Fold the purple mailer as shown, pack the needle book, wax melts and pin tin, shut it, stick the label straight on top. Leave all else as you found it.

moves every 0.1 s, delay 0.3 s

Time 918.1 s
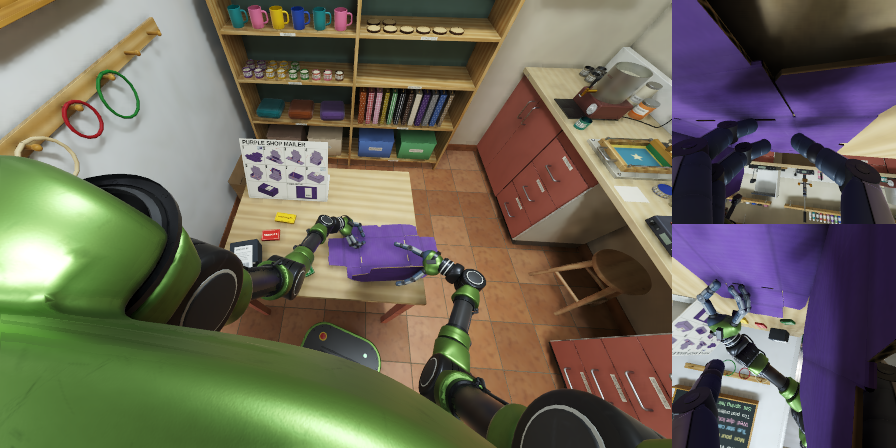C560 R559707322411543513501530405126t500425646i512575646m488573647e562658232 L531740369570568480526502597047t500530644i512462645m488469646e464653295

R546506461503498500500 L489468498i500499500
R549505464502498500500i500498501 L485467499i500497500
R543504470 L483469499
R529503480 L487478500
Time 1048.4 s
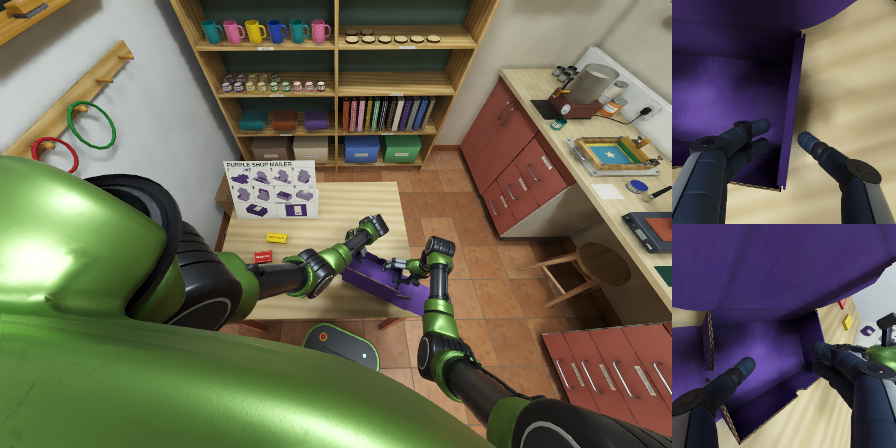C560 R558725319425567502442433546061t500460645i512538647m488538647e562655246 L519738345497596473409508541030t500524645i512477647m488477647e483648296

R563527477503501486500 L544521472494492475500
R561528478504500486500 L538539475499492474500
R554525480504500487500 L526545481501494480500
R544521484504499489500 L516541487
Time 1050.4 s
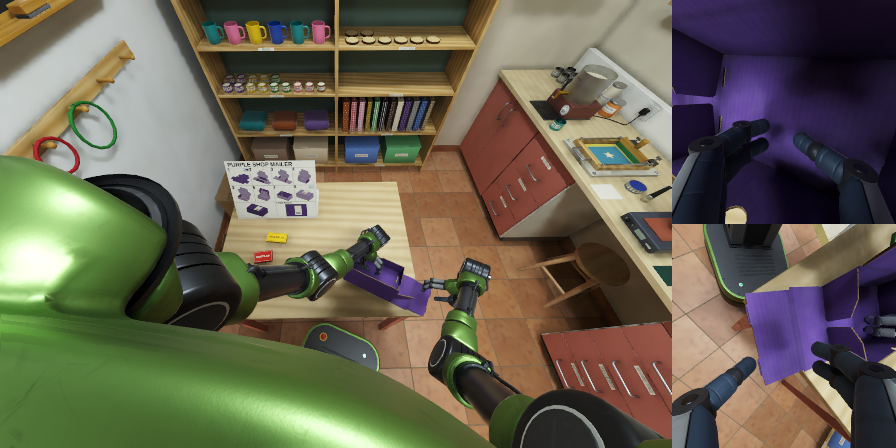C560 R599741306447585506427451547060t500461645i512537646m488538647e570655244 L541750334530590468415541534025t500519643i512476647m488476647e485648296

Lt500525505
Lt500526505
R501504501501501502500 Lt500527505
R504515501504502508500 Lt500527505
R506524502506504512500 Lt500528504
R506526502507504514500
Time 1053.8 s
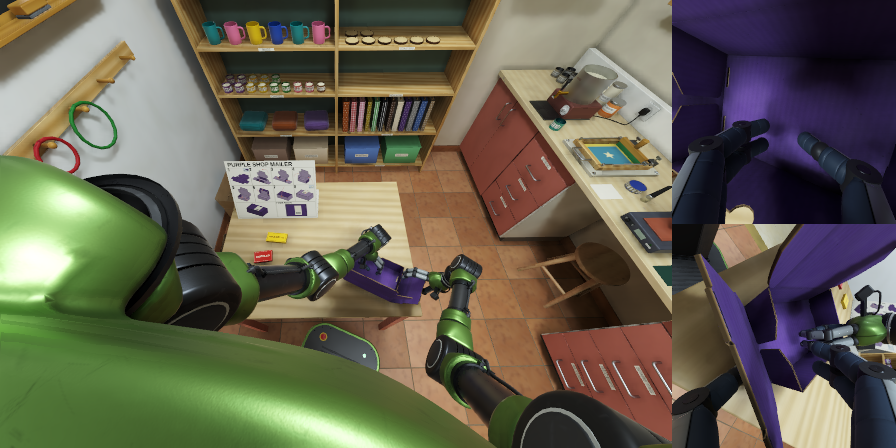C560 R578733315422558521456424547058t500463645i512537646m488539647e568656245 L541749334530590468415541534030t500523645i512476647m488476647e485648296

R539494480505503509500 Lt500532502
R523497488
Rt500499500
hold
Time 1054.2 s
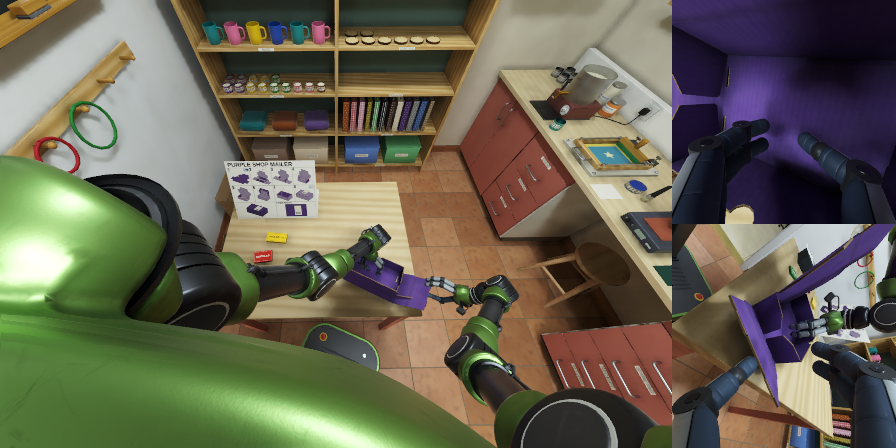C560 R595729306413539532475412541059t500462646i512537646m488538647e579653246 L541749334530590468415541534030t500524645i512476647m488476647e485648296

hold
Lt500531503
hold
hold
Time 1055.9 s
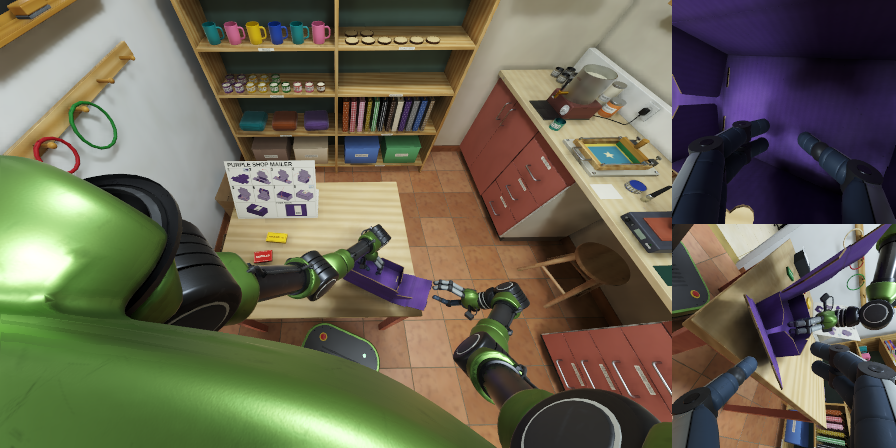C560 R601730304414537535474409534050t500466646i512532646m488533647e584652245 L541749334530590468415541534030t500524644i512476647m488476647e485648296

R512540496516500490500t500503499i500498499m500497499
R502539501508500494500t500513497i500489498m500489498
R494534505t500497502i500500501m500500501
R483525509t500504500i500496500m500496500
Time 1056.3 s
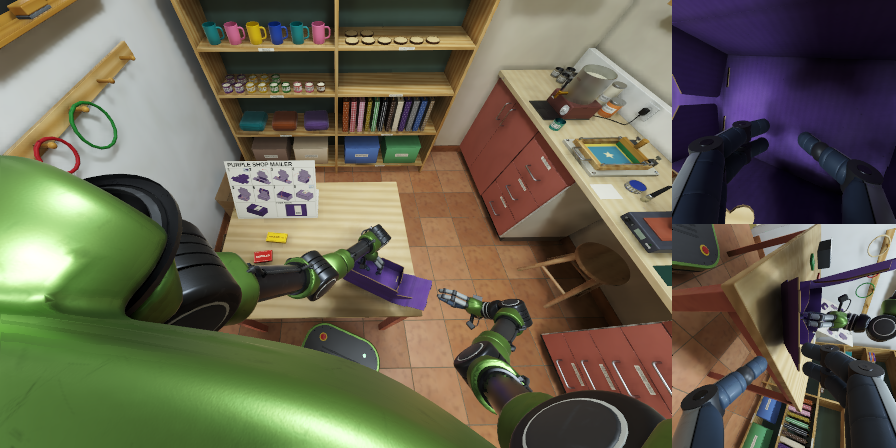C560 R608738301419539544461408511032t500476644i512525646m488525645e584653242 L541749334530590468415541534031t500524644i512476647m488476647e485648296

R473515514t500494502i500504501m500504501
R466505517497500499500i500503501m500503501 Lt500529503
R463496520494500499500
R462486521490501499500
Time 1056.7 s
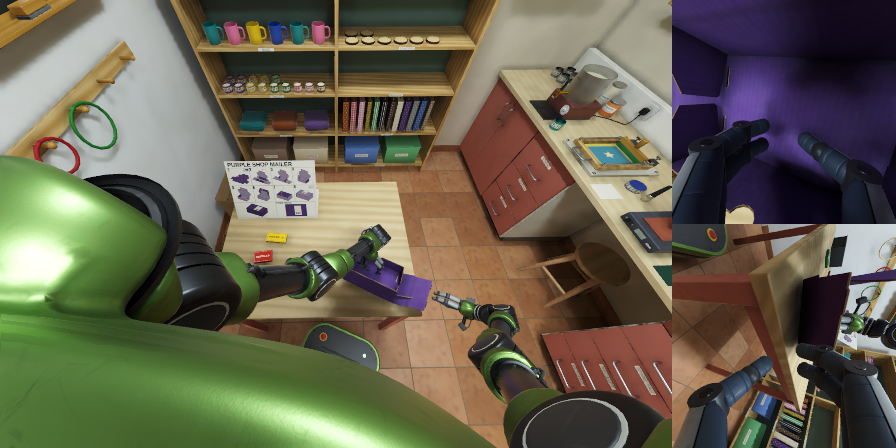C560 R604749303421540546458409507024t500479644i512521646m488521646e590649247 L541749334530590468415541534031t500524644i512476647m488476647e484648296

R462478523486501498500
R463472523483501497500
R463470524480500496500
R465473522480500496500
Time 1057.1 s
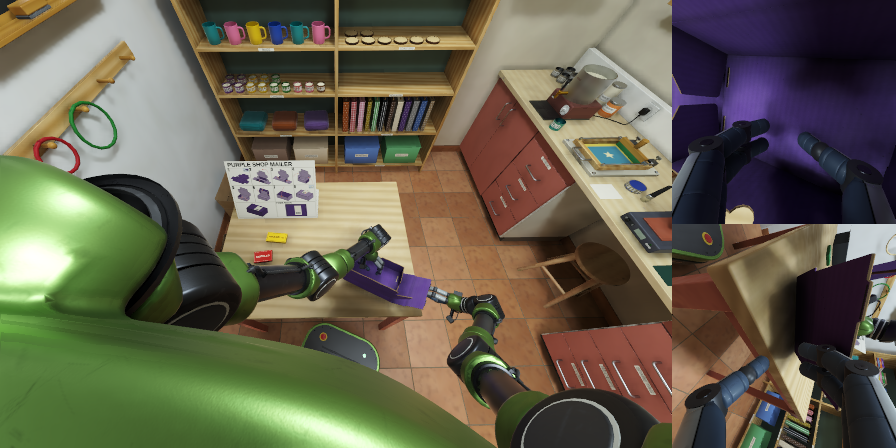C560 R593746310421545542457411515031t500475645i512524647m488524646e577654243 L541749334530590468415541534030t500524644i512476647m488476647e485648296

R467478522482499497500
R467485522484499498500
R467491522485499499500
R470496519487498498500
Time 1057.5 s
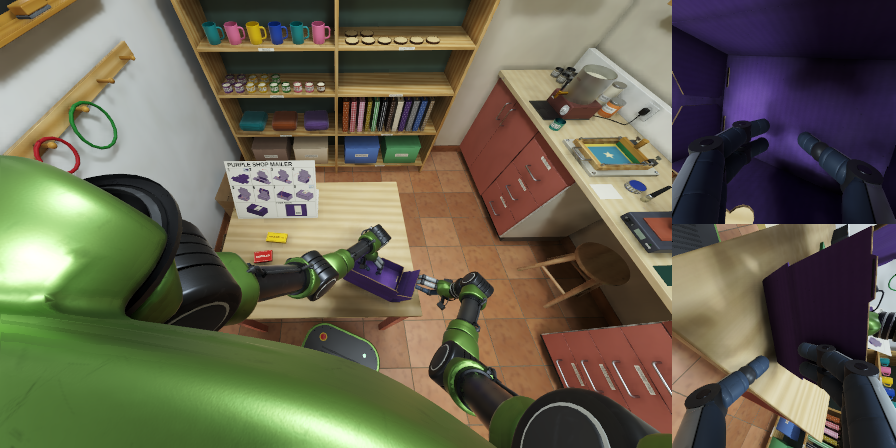C560 R582737316424557531453418533031t500475645i512523646m488524646e569656242 L541749334530590468415541534031t500524644i512476647m488476647e485648296

R475499515488498497500 Lt500528503
R481501511489497492500
R484503508489496486500m500507503
R487503507489494481500m500510504
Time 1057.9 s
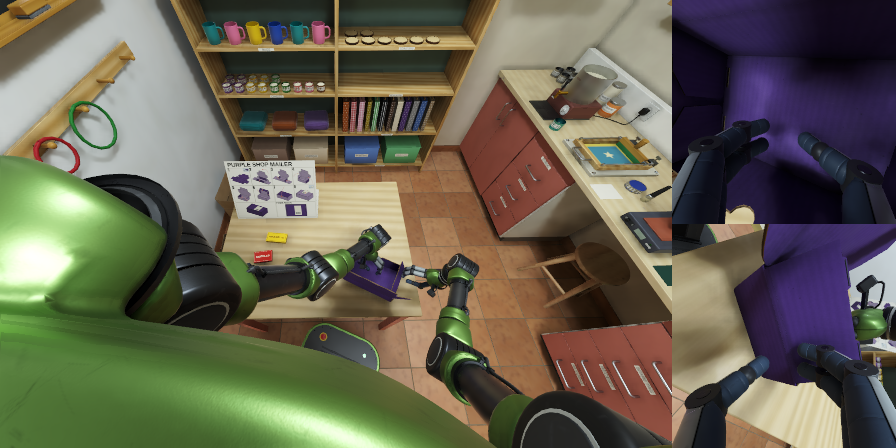C560 R573735322425562521451425545029t500475645i512523646m488519644e568655248 L541749334530590468415541534031t500524644i512476647m488476647e485648296

R489504505489493479500m500511504
R491504504489493478500m500508503
R492505503489493478500 Lt500528504
R493506503489493479500
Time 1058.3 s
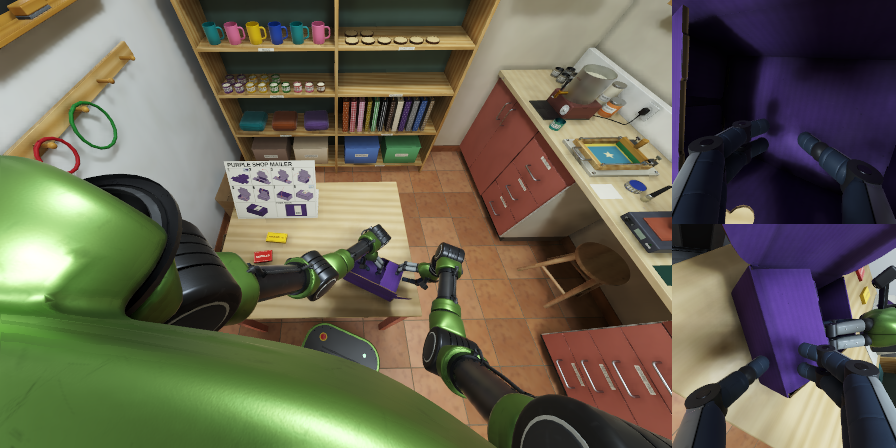C560 R570736323434574511439438549031t500475645i512524647m488523646e566655250 L541749334530590468415541534030t500524644i512476647m488476647e485648296

R494508502489493479500m500500501
R495513502490494481500m500498500
R496518502491495483500m500496499
R497523502492495485500m500495499 Lt500529503
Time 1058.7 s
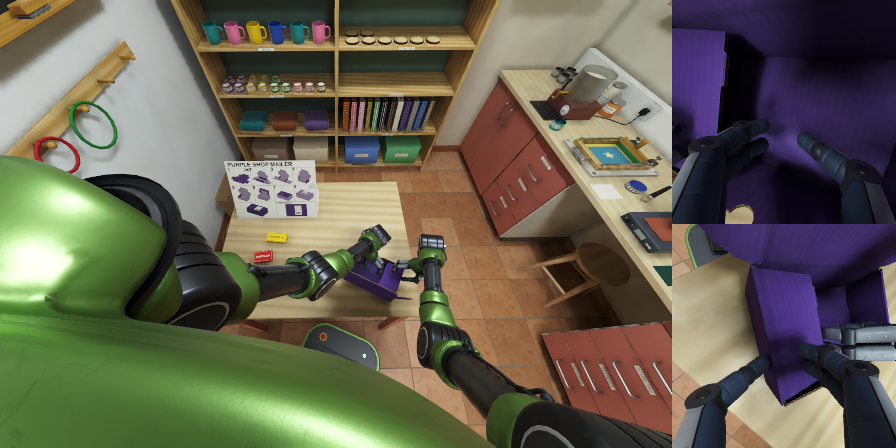C560 R568737324453588498423461550035t500475645i512524647m488530648e563654254 L541749334530590468415541534030t500523645i512476647m488476647e485648296

R497526501493496486500m500495499
R498520501495497490500m500495499
R499512500m500495499 Lt500530503
Rm500495499
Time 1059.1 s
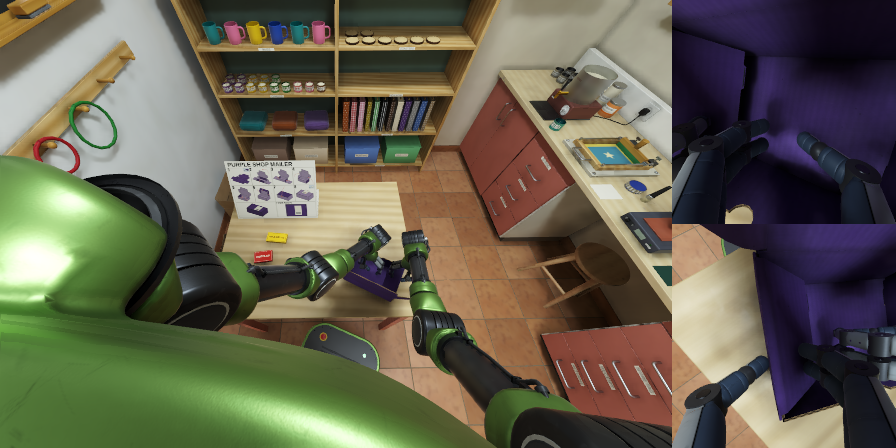C560 R567743324471595486415481548034t500475645i512524647m488528648e560651261 L542749334530590468415541534030t500523645i512476647m488476647e485648296

Rm500495499
hold
Lt500531503
hold
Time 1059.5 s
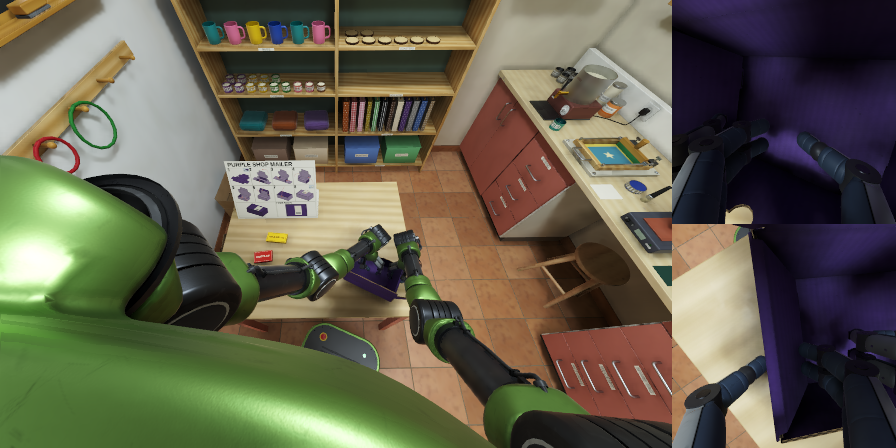C560 R567747324478596483413488547032t500475645i512524647m488525647e559648267 L542749334530590468415541534030t500523645i512476647m488476647e485648296

Rt500504500i500495500m500499500
R502500499
R504499498500500501500t500504500i500495500
R505499497i500497499m500497499 Lt500532503
R505498497501500501500t500510496i500490496m500490497
R504498497501501502500t500518493i500484494m500483495
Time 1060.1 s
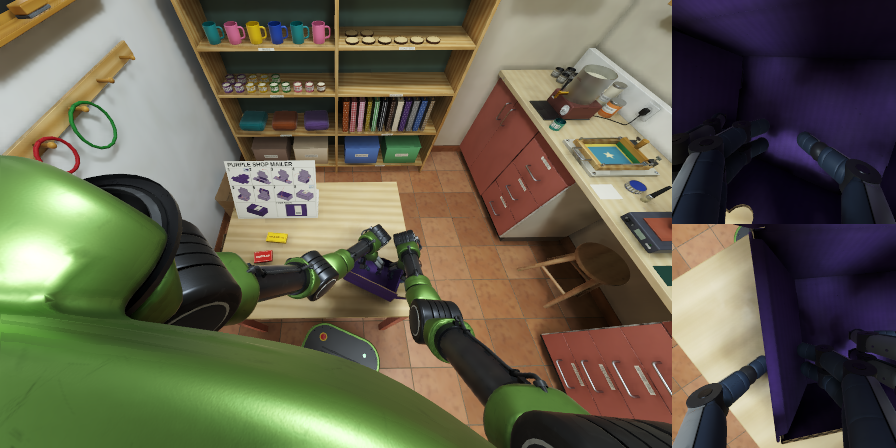C560 R567747324478596483413488547030t500477645i512522647m488525647e559648267 L542749334530590468415541534030t500523645i512476647m488476647e485648296

R504498497501501503500t500519491i500482493m500482494 Lt500532502
R503498498502502505500t500517492i500483494m500483494
R503497499503502506500t500516493i500483494 Lt500533502
R502496499503502506500
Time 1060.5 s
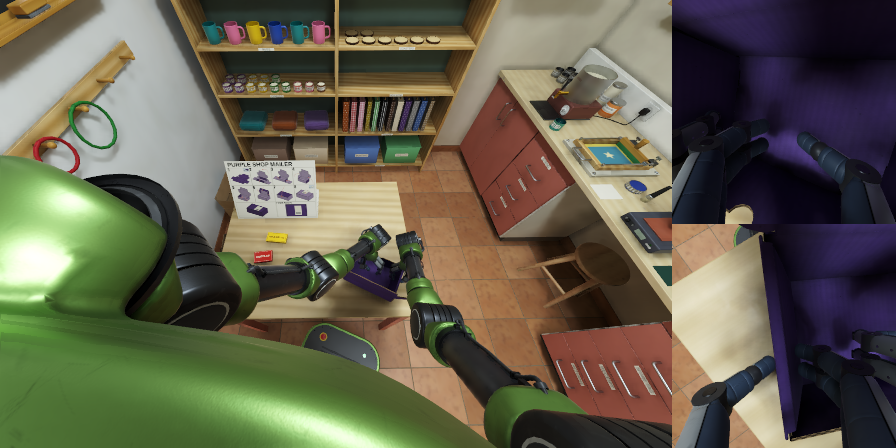C560 R569746322476596484413486548017t500485643i512518645m488520645e560650264 L542749334530590468415541534030t500523645i512476647m488476647e485648296

R502496499504502507500t500515494
R502495500504502507500i500482493m500483494
R502496500
R501499500500500500500
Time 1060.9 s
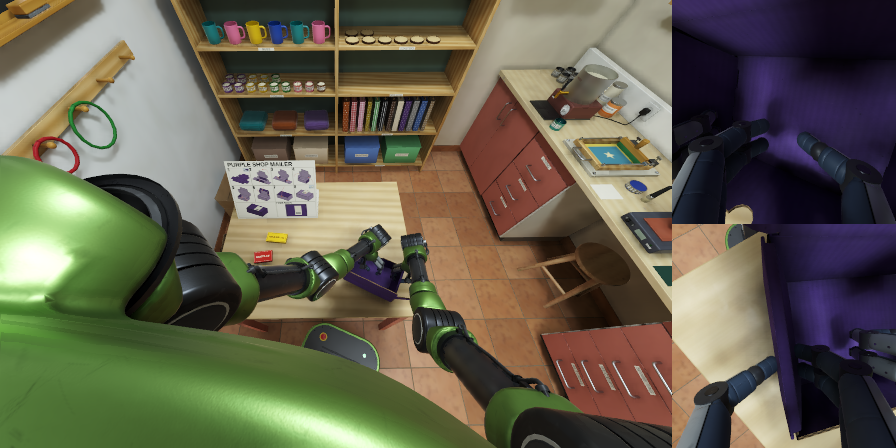C560 R569746322470594487415479549015t500486642i512518646m488520646e561651261 L542749334530590467415541534030t500523644i512476647m488476647e485648295

R501502501498499496500
R500505501496498493500
R500507501496498492500
R500509500495497491500
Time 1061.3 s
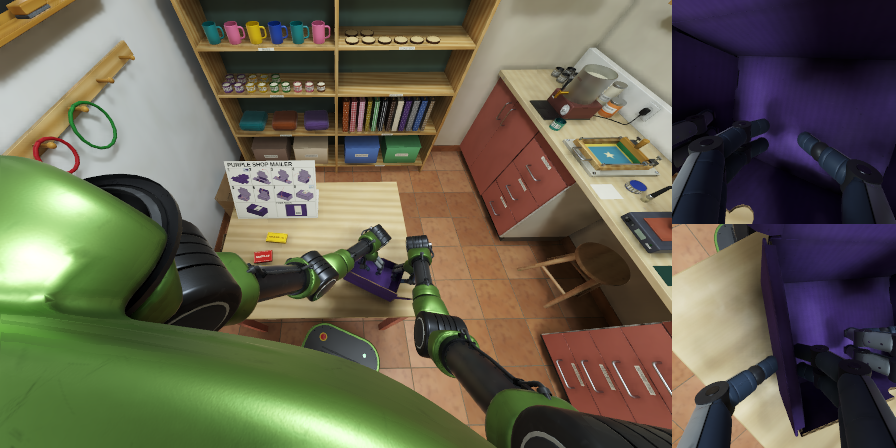C560 R569746322466593490417475549015t500486643i512517646m488519646e561651261 L542749334530590467415541534030t500523644i512476647m488476647e485648296

R500511500495497491500
R500514500495497491500t500515493i500484494m500484495
R501515500496498492500
R501514499497499494500
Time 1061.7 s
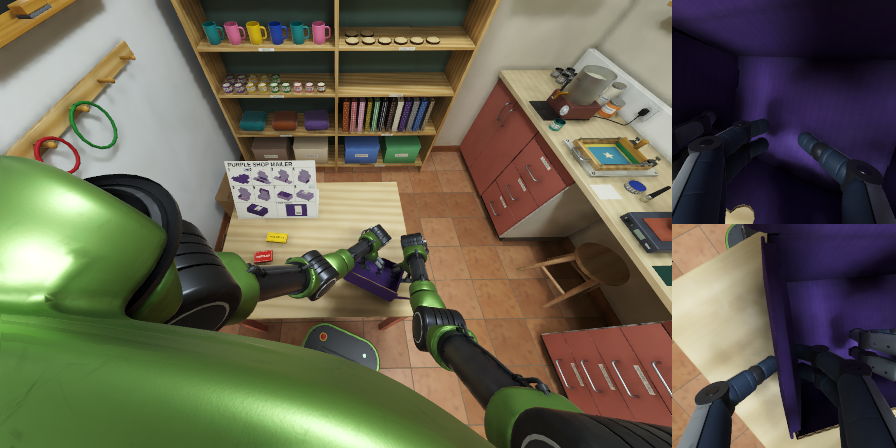C560 R569746323474595485414484548015t500486643i512517645m488519645e561649266 L542749334531590468415541534031t500524644i512476647m488476647e486648296

R501512499 Lt500531503
R502509499499500499500
R502508499
R502507499
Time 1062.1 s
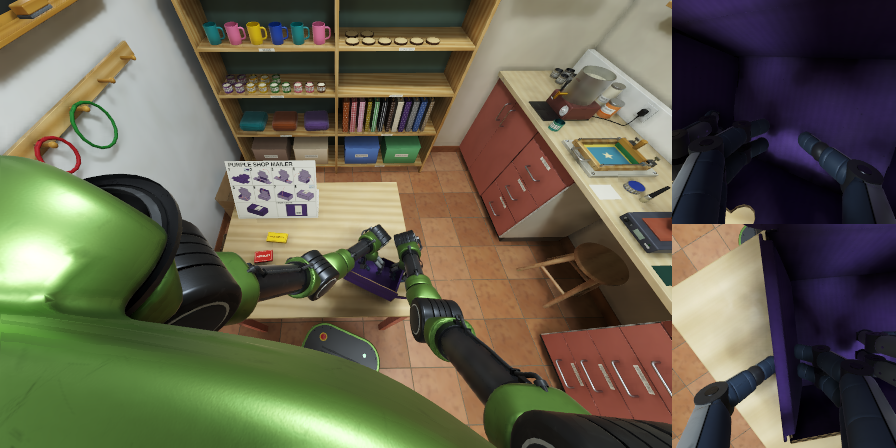C560 R570747324480596482412491546015t500486642i512517644m488519645e560648269 L543749335531590468416541534031t500524645i512476647m488476647e487648297

hold
hold
hold
Lt500531503
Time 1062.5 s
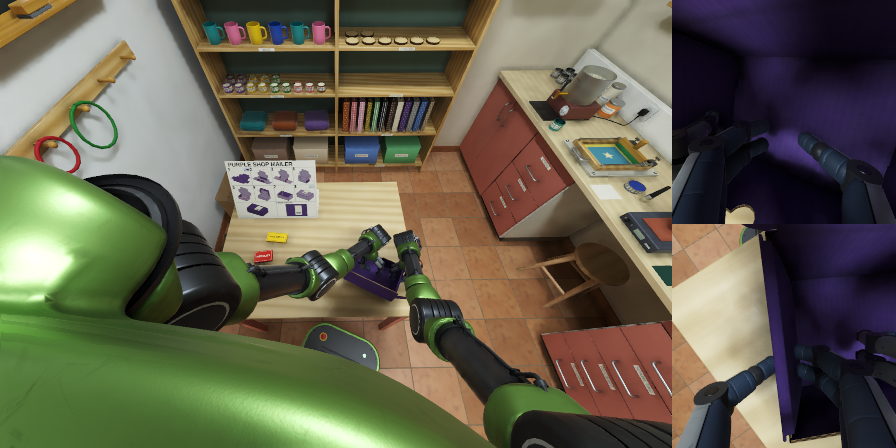C560 R569747323480596481412491546015t500486642i512517644m488519645e560648269 L542749335531590468416541534031t500524645i512476647m488476647e486648296

hold
R502507499500500500500t500517493i500483495m500483495
R502505499
R502503499501501502500 Lt500530503
R502501499501501502500
R502500499501501502500
Rt500517492i500481494m500481494
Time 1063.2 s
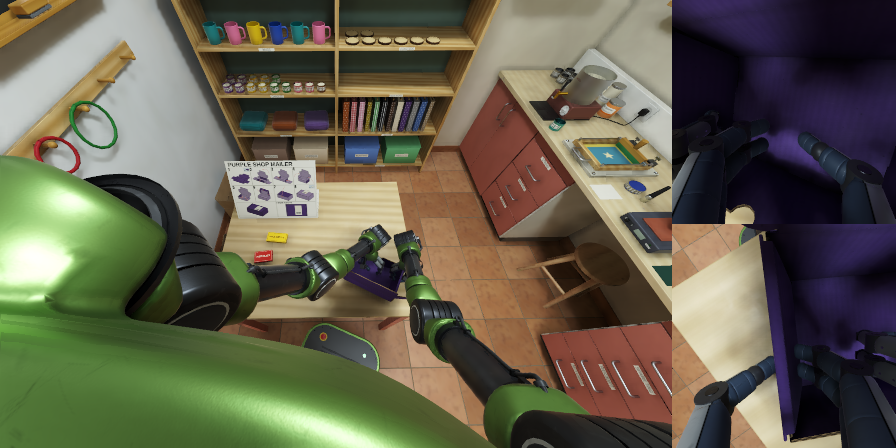C560 R569747323480596482412490547015t500486643i512518645m488520645e560648268 L542749334531590468415541534031t500524645i512476647m488476647e486648296

hold
hold
hold
R501500499500500501500
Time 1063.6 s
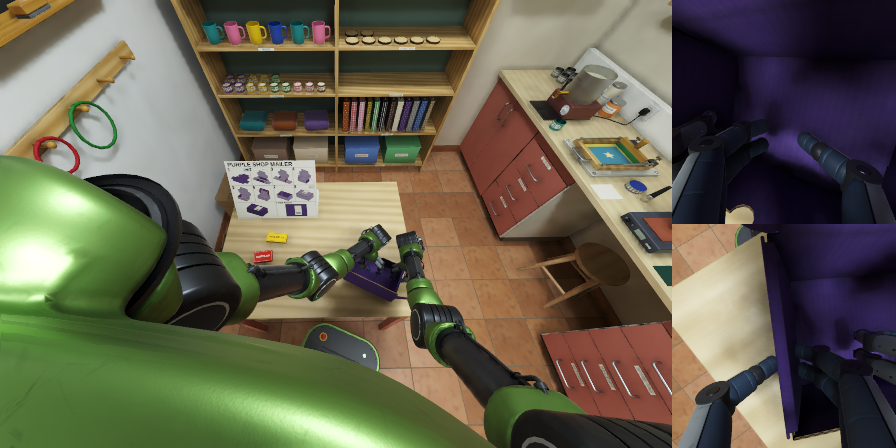C560 R569746322477596483413487547015t500487643i512518646m488520646e560650265 L542749334530590468415541534030t500523644i512476647m488476647e485648296

R501499499501501503500
R502498499502501505500
R502498499503502506500
R502497499503502506500
R502496499503502506500
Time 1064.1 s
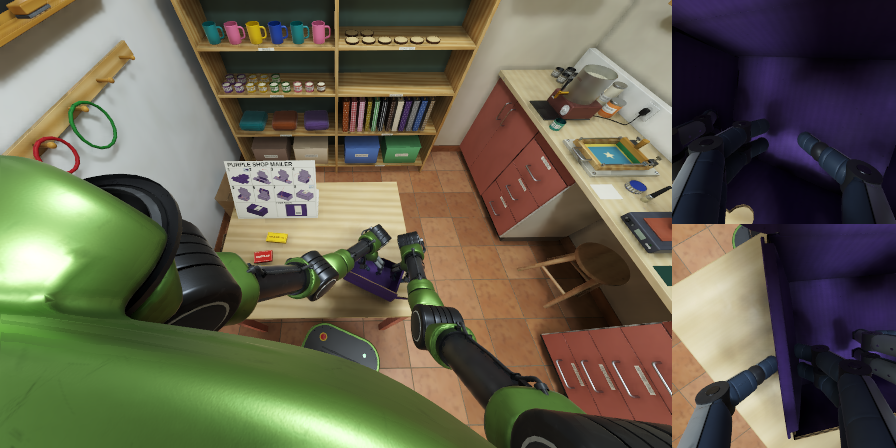C560 R569746322475595484413485548015t500487643i512518646m488520646e560650264 L542749334530590467415541534030t500523644i512476647m488476647e485648295

R501496500503502506500t500518491i500480491m500480492
R501496500503502506500
R500496500503501505500
Rt500518491i500484493m500486494
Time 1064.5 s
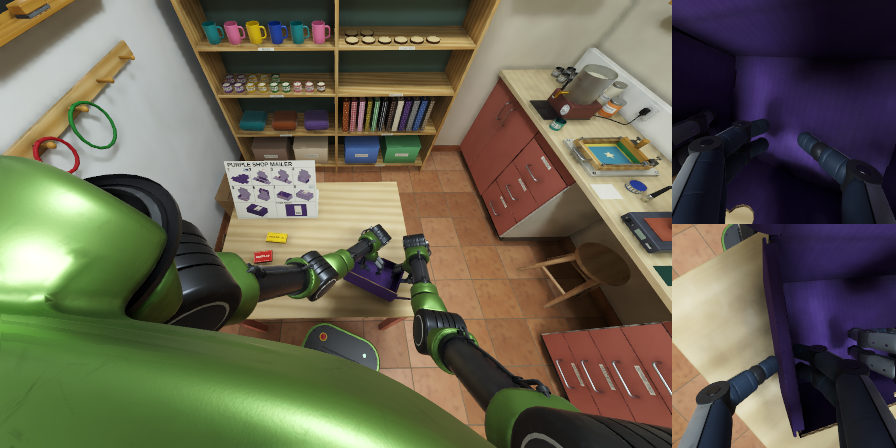C560 R569746322467594489416477549011t500488643i512515646m488516646e561651261 L541749334530590467415541534030t500523644i512476647m488476647e485648295

Ri500487495m500490496
Ri500486495
R499496502t500518492i500486494m500489496
Ri500485493m500488495 Lt500530503
